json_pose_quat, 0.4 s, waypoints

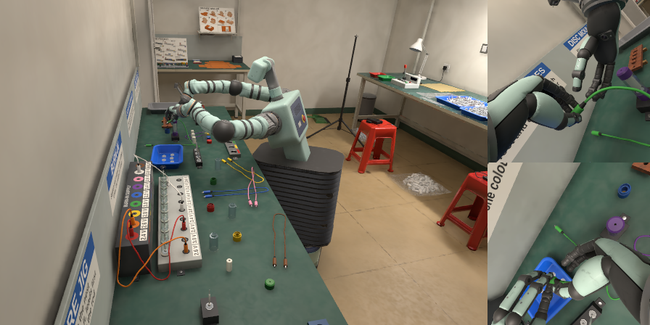R 627 255 166, -14 95 -29, 49 -19 -85, 30, tips 13 18 105, 20 61 105, 6 60 105. L 620 295 162, 47 -14 -87, -84 22 -49, 7, tips 13 -30 105, 20 -50 106, 5 -49 105. Base. Camera -257 1689 747, 29 -85 -45, -94 -34 5
{"right": {"position": [0.627, 0.255, 0.166], "rotation": [0.588, -0.764, -0.247, -0.095], "gripper": 0.030, "thumb": [0.013, 0.018, 0.105], "index": [0.020, 0.061, 0.105], "middle": [0.006, 0.060, 0.105]}, "left": {"position": [0.620, 0.295, 0.162], "rotation": [0.148, -0.589, 0.767, -0.206], "gripper": 0.007, "thumb": [0.013, -0.030, 0.105], "index": [0.020, -0.050, 0.106], "middle": [0.005, -0.049, 0.105]}, "base": [0.000, 0.000, 0.000]}

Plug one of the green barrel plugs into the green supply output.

{"right": {"position": [0.622, 0.283, 0.158], "rotation": [0.571, -0.783, -0.223, -0.107], "index": [0.020, 0.060, 0.105]}, "left": {"gripper": 0.000, "thumb": [0.015, -0.046, 0.099], "index": [0.018, -0.041, 0.103], "middle": [0.004, -0.042, 0.102]}}
